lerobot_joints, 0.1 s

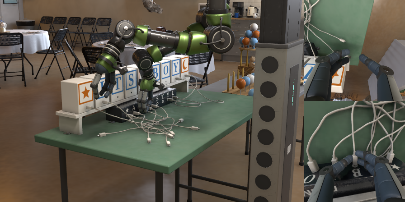R joints -45 26 41 -25 -89 -41, 445 95 836, 5 13 -99, -6 99 13, 5, tips 0 -11 145, 12 11 146, -12 13 147. L joints 39 -11 112 -24 -66 -121, 378 489 991, 27 -1 -96, 0 100 -1, 22, tips 0 20 146, 12 -19 146, -12 -19 147. Torso joints 813. Base. Camera -578 1659 1328, 52 -82 -24, -85 -53 -1
{"right_j1.pos": -45.3, "right_j2.pos": 25.8, "right_j3.pos": 41.4, "right_j4.pos": -25.2, "right_j5.pos": -88.6, "right_j6.pos": -41.2, "right_grip.pos": 4, "right_thumb_x.pos": 0.0, "right_thumb_y.pos": -10.9, "right_thumb_z.pos": 144.6, "right_index_x.pos": 11.5, "right_index_y.pos": 10.5, "right_index_z.pos": 146.0, "right_middle_x.pos": -11.5, "right_middle_y.pos": 12.8, "right_middle_z.pos": 147.2, "left_j1.pos": 39.4, "left_j2.pos": -10.9, "left_j3.pos": 111.8, "left_j4.pos": -23.7, "left_j5.pos": -65.8, "left_j6.pos": -120.6, "left_grip.pos": 17, "left_thumb_x.pos": 0.0, "left_thumb_y.pos": 20.0, "left_thumb_z.pos": 145.5, "left_index_x.pos": 11.5, "left_index_y.pos": -18.9, "left_index_z.pos": 146.5, "left_middle_x.pos": -11.5, "left_middle_y.pos": -19.0, "left_middle_z.pos": 146.6, "t1.pos": 812.7, "forward.pos": 0.0, "left.pos": 0.0, "turn_left.pos": 0.0}

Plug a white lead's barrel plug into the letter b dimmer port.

{"right_j1.pos": -44.3, "right_j2.pos": 28.0, "right_j3.pos": 37.9, "right_j4.pos": -25.8, "right_j5.pos": -86.6, "right_j6.pos": -41.0, "right_grip.pos": 0, "right_thumb_x.pos": 0.0, "right_thumb_y.pos": 3.4, "right_thumb_z.pos": 138.6, "right_index_x.pos": 11.5, "right_index_y.pos": -0.4, "right_index_z.pos": 141.0, "right_middle_x.pos": -11.5, "right_middle_y.pos": -1.0, "right_middle_z.pos": 142.1, "left_j1.pos": 39.3, "left_j2.pos": -10.7, "left_j3.pos": 111.6, "left_j4.pos": -23.9, "left_j5.pos": -65.8, "left_j6.pos": -120.5, "left_grip.pos": 18, "left_thumb_x.pos": 0.0, "left_thumb_y.pos": 20.5, "left_thumb_z.pos": 145.6, "left_index_x.pos": 11.5, "left_index_y.pos": -19.1, "left_index_z.pos": 146.7, "left_middle_x.pos": -11.5, "left_middle_y.pos": -18.8, "left_middle_z.pos": 146.5, "t1.pos": 812.6, "forward.pos": 0.1, "left.pos": 0.0, "turn_left.pos": 0.0}
